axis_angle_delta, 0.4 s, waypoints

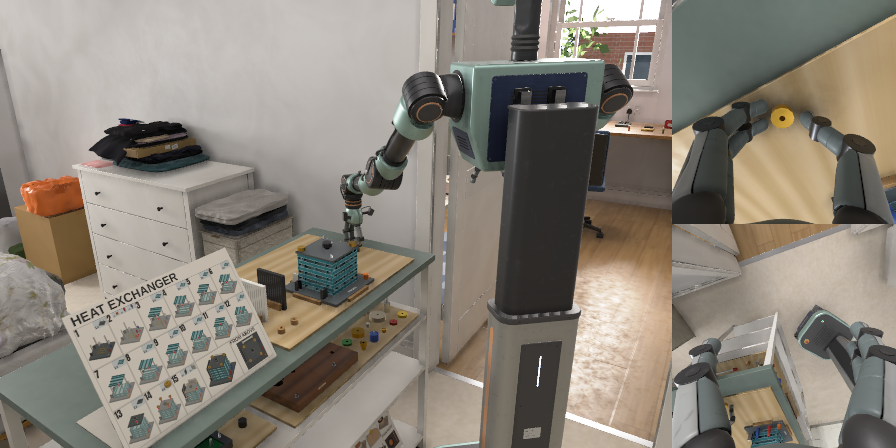R 583 -169 226, -1 0 -100, -83 -56 1, 126, tips 0 -80 143, 12 78 144, -12 79 144. L 579 344 27, 0 0 -100, -96 -30 0, 35, tips 0 26 145, 12 -25 147, -12 -25 147. Base. Camera -1226 616 759, 94 -11 -33, -12 -99 -3

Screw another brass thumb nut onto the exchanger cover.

right position: 0.0 0.0 0.0; thumb: 0.0 0.1 0.0; index: 0.0 0.0 0.0; middle: 0.0 0.0 0.0
left position: 0.0 0.0 0.0; gripper: 1.8; thumb: 0.0 -1.0 0.0; index: 0.0 0.5 0.0; middle: 0.0 1.0 0.0
base: 0.0 0.0 0.0
